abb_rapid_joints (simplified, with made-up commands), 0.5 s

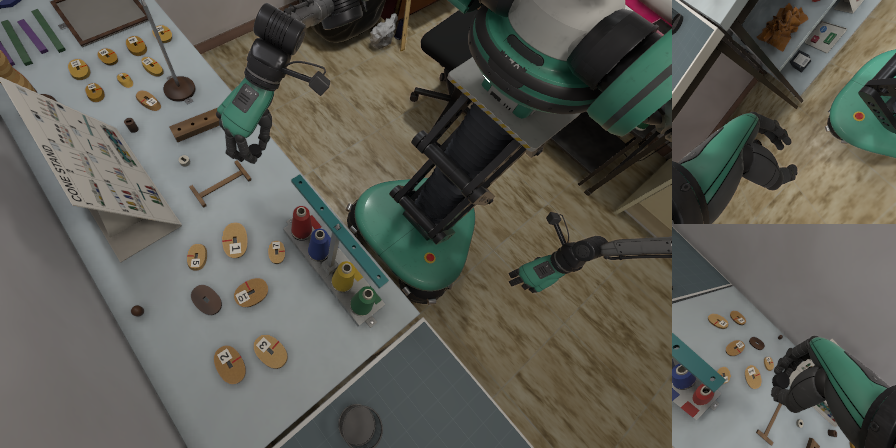R joints 63 33 -40 89 46 -84 23, 608 -175 1095, 0 1 -100, 98 18 0, 18, tips 15 27 124, 24 59 126, 6 61 126, -10 43 56, -22 41 51. L joints -36 93 -41 119 164 23 -87, 118 365 716, -33 7 -94, -91 24 33, 30, tips 15 -24 124, 24 -69 125, 7 -69 126, -10 -40 66, -22 -39 59. Torso joints 329. Base. Camera 781 221 1698, -31 -28 -91, -78 62 7
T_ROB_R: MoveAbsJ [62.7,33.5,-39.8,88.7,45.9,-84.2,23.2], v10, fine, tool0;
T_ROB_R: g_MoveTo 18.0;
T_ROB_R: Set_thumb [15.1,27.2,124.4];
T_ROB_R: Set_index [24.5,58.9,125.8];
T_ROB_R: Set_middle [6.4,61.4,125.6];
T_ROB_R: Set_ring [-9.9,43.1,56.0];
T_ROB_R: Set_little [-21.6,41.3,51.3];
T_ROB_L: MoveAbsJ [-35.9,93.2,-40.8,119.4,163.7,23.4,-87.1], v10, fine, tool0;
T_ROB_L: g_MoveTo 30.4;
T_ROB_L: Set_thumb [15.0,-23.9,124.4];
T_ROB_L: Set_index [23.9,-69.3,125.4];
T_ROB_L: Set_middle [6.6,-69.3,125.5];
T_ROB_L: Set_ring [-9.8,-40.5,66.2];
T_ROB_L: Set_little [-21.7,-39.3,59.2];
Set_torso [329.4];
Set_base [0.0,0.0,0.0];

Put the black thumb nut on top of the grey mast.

T_ROB_R: MoveAbsJ [62.7,33.5,-39.7,88.4,46.0,-84.1,23.0], v300, fine, tool0;
T_ROB_R: g_MoveTo 3.0;
T_ROB_R: Set_thumb [16.9,43.2,120.3];
T_ROB_R: Set_index [22.5,50.8,123.0];
T_ROB_R: Set_middle [6.0,53.8,122.7];
T_ROB_R: Set_ring [-10.3,42.5,56.1];
T_ROB_R: Set_little [-21.0,40.5,51.9];
T_ROB_L: MoveAbsJ [-35.9,93.2,-40.7,119.5,164.2,23.6,-87.6], v300, fine, tool0;
T_ROB_L: g_MoveTo 30.8;
T_ROB_L: Set_thumb [14.8,-24.0,124.4];
T_ROB_L: Set_middle [6.6,-69.4,125.5];
T_ROB_L: Set_ring [-9.8,-40.5,65.9];
T_ROB_L: Set_little [-21.5,-39.3,59.3];
Set_base [-28.6,96.4,-0.1];
